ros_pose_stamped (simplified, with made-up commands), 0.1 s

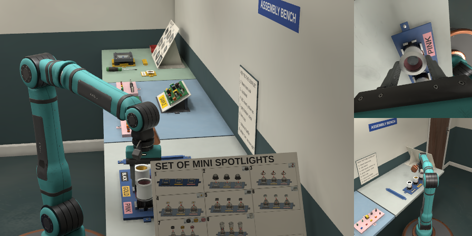R 341 -398 99, -1 0 -100, -99 16 1, 58. Base. Camera 118 -1952 858, 20 92 -33, 98 -21 -1
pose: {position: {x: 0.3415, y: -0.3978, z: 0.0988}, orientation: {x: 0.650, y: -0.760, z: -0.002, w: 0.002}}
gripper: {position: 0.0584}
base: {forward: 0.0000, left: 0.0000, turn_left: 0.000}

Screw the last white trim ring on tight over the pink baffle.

pose: {position: {x: 0.3415, y: -0.3975, z: 0.0972}, orientation: {x: 0.395, y: -0.919, z: -0.001, w: 0.001}}
gripper: {position: 0.0523}
base: {forward: 0.0001, left: 0.0002, turn_left: 0.000}
